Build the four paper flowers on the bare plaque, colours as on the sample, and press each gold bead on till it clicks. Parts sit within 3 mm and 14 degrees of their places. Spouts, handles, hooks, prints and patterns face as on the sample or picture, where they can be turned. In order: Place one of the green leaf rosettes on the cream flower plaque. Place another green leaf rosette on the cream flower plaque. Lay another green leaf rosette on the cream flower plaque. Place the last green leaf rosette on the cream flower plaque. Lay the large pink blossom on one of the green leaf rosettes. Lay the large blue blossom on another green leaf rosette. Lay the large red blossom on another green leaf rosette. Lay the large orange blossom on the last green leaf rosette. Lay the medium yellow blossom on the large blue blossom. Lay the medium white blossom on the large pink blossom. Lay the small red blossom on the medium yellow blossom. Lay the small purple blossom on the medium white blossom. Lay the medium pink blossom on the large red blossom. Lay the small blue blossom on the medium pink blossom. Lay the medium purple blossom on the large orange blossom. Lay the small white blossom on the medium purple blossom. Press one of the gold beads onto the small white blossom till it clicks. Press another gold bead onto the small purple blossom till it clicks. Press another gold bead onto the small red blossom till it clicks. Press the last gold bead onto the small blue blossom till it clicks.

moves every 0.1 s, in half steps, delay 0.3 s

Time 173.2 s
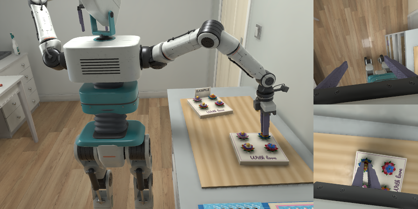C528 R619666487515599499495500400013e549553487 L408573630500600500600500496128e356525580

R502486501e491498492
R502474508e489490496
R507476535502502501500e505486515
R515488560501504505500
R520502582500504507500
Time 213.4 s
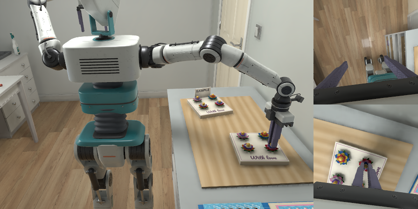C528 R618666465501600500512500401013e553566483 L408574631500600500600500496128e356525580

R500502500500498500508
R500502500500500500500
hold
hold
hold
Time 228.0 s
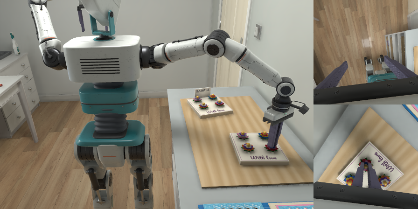C528 R618666465500600500414500448013e557562489 L408573630500600500600500496128e356524580

R500502500500500500509
hold
R500502500500500500509
hold
R500500500
R500498500
R500496500
R500494500
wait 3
R500504500500500500490
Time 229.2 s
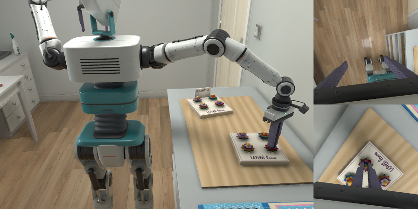C528 R618665465500600500414500448014e556561489 L408573630500600500600500496128e356524580

R500506500500500500540
R500504500500500500540
R500502500500500500540
R500500500500500500540
R500500500500500500540
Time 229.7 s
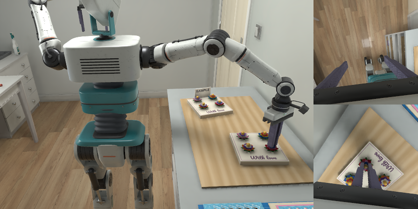C528 R618666465500600500414500448013e556562489 L408573630500600500600500496128e356524580

hold
hold
hold
hold
hold
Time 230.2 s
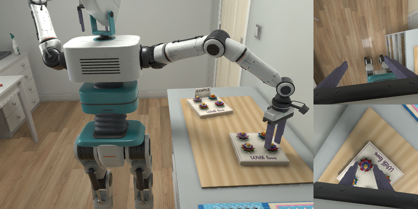C528 R618666465500600500414500448059e557562489 L408573630500600500600500496128e356524580

R500500500500498500500
R500502500500490500500
R500508500500482500500
R500516500500486500500
R500522500
R502520501
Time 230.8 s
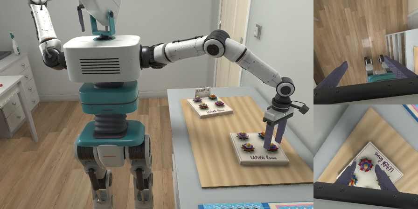C528 R618667465500600500418500442066e556563488 L408573630500600500600500496128e356524580

R500514500
hold
hold
hold
R500500500500500500492
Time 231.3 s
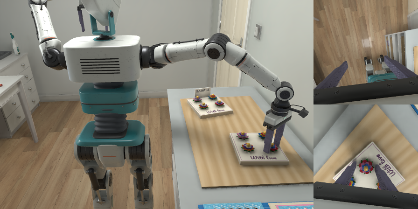C528 R618671465500600500420500440066e557565488 L408573630500600500600500496128e356524580

hold
hold
hold
hold
hold
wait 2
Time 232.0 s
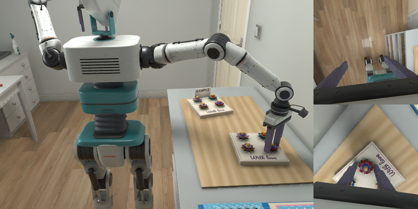C528 R618671465500600500420500440059e557565488 L408573631500600500600500496128e356524580

R500502500500492500500
R500500500500486500500
hold
hold
hold
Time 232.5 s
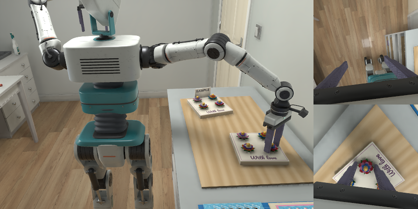C528 R618671465500600500422500437058e557565488 L408573630500600500600500496128e356524580

R500502500500500500508
hold
hold
hold
R500490500
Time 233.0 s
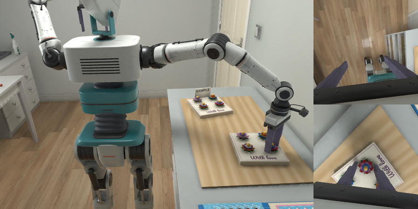C528 R618671465500600500424500436066e557565488 L408573630500600500600500496128e356524580

R500472500
R500468500
R500482500
hold
R502500501
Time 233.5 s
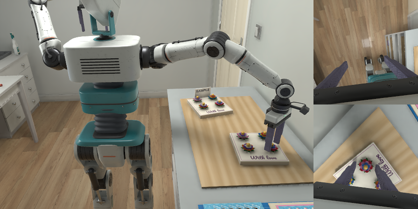C528 R618666465500600500424500436066e556562488 L408573630500600500600500496128e356524580

R502500501500500500460
R500500500500500500460
R500500500500500500460
hold
R500500500500500500467
hold
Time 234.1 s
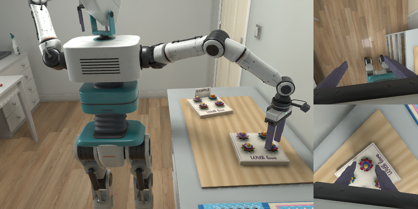C528 R618666465500600500424500436064e556562488 L408573630500600500600500496128e356524580

hold
hold
R500502500
R500504500
hold
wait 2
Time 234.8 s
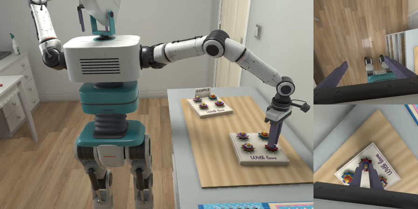C528 R618666465500600500424500436020e556562488 L408573630500600500600500496128e356524580

R500500500500500500479
hold
hold
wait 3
R500496500
R499484502
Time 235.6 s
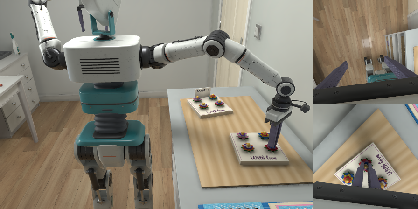C528 R618666465500600500424500436013e556562488 L408573630500600500600500496128e356524580

R499474502
R500474500
hold
R501506498
R500518500
R500520500
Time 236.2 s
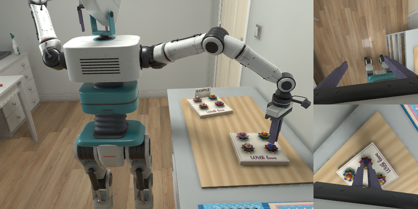C528 R618661465500600500424500436013e555559489 L408573630500600500600500496128e356524580

R500516500
R500512500
R500512500
R500516500
R500518500
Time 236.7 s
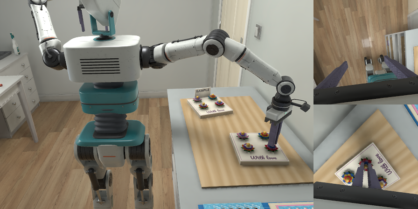C528 R618666465500600500423500436013e556562488 L408573630500600500600500496128e356524580

R500524500
R499528502
hold
hold
R499516502
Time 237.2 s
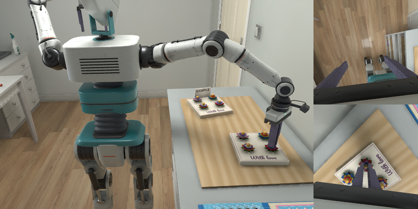C528 R618666465502600500423501436013e556563488 L408574631500600500600500496128e356524580

R499506502
R499502502
R500498500
hold
hold
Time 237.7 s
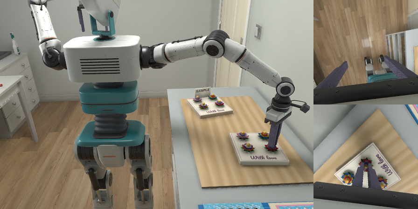C528 R618666465501600500423500436013e556562488 L409573630500600500600500496128e356525580

R500496500
hold
hold
hold
hold
R500490500
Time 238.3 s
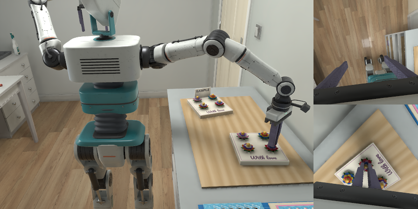C528 R618666465500600500424500436013e556562488 L408573630500600500600500496128e356524580

R500480500
R500478500
R500482500
R500498500
R500516500
R500522500
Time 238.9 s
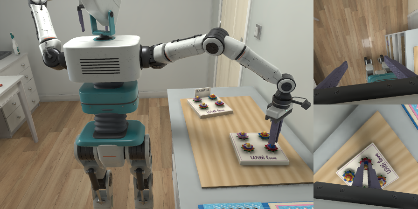C528 R618662465500600500424500436013e555559489 L408573630500600500600500496128e356524580

R500516500
R500512500
R500512500
R500514500
R500518500
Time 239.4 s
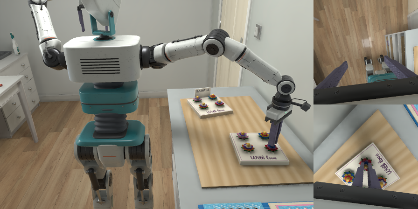C528 R618665465500600500424500436013e556562488 L408573630500600500600500496128e356524580

R500522500
R500526500
R500528500
hold
hold
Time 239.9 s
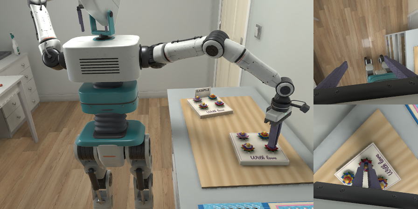C528 R618666465501600500423501436013e556563488 L408574631500600500600500496128e356524580

R500516500
R499506502
R500502500
R500498500
hold
hold
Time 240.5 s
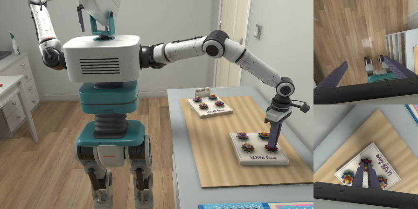C528 R618666465501600500423500436013e556562488 L408573630500600500600500496128e356525580

R500498500500500500509
hold
hold
R500498500500500500509
R500498500500500500509
R500498500500500500509
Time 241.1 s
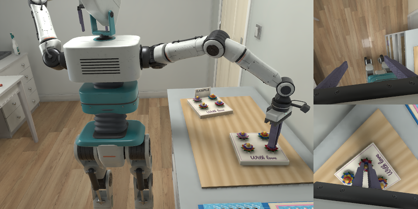C528 R618666465500600500424500436014e556562488 L409573630500600500600500496128e356524580

R500498500500500500509
hold
R500498500500500500510
R500498500500500500507
hold
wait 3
